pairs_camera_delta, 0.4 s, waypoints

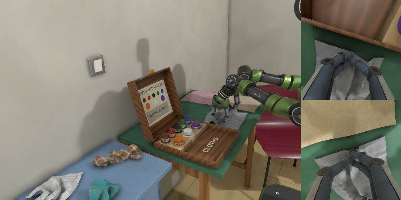R 509 45 1306, 10 93 34, 63 21 -75, 0, tips 0 -4 142, 12 8 145, -12 6 145. L 387 115 1151, 10 93 34, -89 -7 45, 0, tips 0 2 144, 12 -4 146, -12 -4 146. Base. Camera 1357, -10 -93 -34

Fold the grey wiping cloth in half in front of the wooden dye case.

R: position x=-2 y=+3 z=-2 thumb thumb_x=+0 thumb_y=+12 thumb_z=-6 index index_x=+0 index_y=-13 index_z=-6 middle middle_x=+0 middle_y=-11 middle_z=-5 | L: position x=+4 y=-3 z=+11 rotation rx=-0.7 ry=+0.3 rz=-0.7 grip=+24 thumb thumb_x=+0 thumb_y=+24 thumb_z=+2 index index_x=+0 index_y=-21 index_z=+1 middle middle_x=+0 middle_y=-21 middle_z=+1 | base forward=+0 left=+0 turn_left=+0.0
